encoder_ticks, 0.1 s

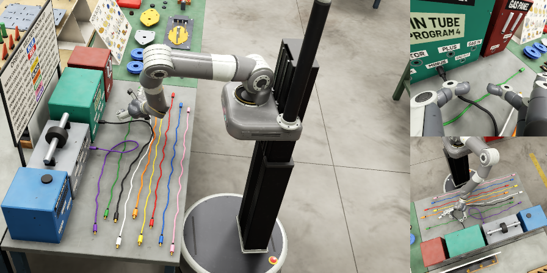R joints -14 71 -29 120 44 -51 125, 567 -283 94, 52 -64 -56, -69 -71 17, 32, tips 0 -29 158, 30 122 160, 0 27 160, -30 124 158. Torso joints 922. Base. Camera 465 1417 1490, -13 -73 -67, -99 8 9
1884,2858,1721,3416,2550,1471,3473,32,0,-29,158,30,122,160,0,27,160,-30,124,158,922,0,0,2048

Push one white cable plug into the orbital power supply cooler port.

1861,2882,1710,3396,2659,1545,3432,32,0,-29,158,30,126,155,0,27,161,-30,125,157,922,0,0,2048
